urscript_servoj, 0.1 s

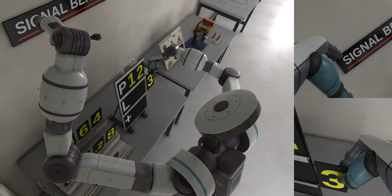R joints 85 60 -65 83 95 -62 18, 780 -368 328, -24 40 -88, 97 15 -19, 0, tips 22 46 153, 30 65 155, 6 67 154. L joints 120 46 -36 94 55 -98 28, 717 338 962, 50 0 -87, -87 0 -50, 119, tips 21 14 152, 30 -130 154, 6 -130 154. Torso joints 509. Camera -5 595 1511, 40 -50 -77, -68 -73 11
servoj([1.4790, 1.0527, -1.1270, 1.4500, 1.6521, -1.0800, 0.3178]) # right
rq_move(255) # right
set_thumb([0.022, 0.046, 0.153]) # right
set_index([0.030, 0.065, 0.155]) # right
set_middle([0.006, 0.067, 0.154]) # right
servoj([2.0862, 0.7973, -0.6355, 1.6413, 0.9535, -1.7116, 0.4839]) # left
rq_move(0) # left
set_thumb([0.021, 0.014, 0.152]) # left
set_index([0.030, -0.130, 0.154]) # left
set_middle([0.006, -0.130, 0.154]) # left
set_torso([0.509])

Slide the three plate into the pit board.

servoj([1.4766, 1.0575, -1.1275, 1.4615, 1.6434, -1.0701, 0.3284]) # right
set_thumb([0.022, 0.057, 0.150]) # right
set_index([0.029, 0.057, 0.152]) # right
set_middle([0.006, 0.064, 0.153]) # right
